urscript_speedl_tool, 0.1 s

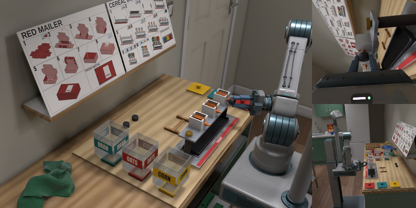R 386 798 1299, -100 -1 5, -1 100 0, 30. Base. Camera 967, 2 54 84, 100 -4 0

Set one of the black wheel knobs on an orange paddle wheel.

speedl(in_tool([-0.008, 0.001, -0.009, 0.00, 0.00, 0.00]), a=5)
rq_move(254)
set_base([0.000, 0.000, 0.00])
